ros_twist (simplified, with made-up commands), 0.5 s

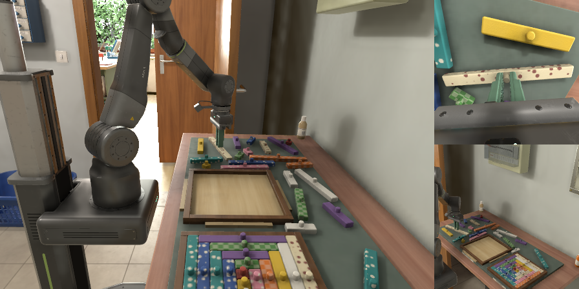R 391 231 43, 0 0 -100, -28 96 0, 10. Base. Camera 326 -777 427, 5 93 -36, 100 -4 4

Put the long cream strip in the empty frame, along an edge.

twist: {linear: {x: 0.003, y: -0.009, z: 0.058}, angular: {x: 0.00, y: 0.00, z: -0.01}}
gripper: {position: 0.007}
cmd_vel: {linear: {x: 0.000, y: 0.000}, angular: {z: 0.000}}
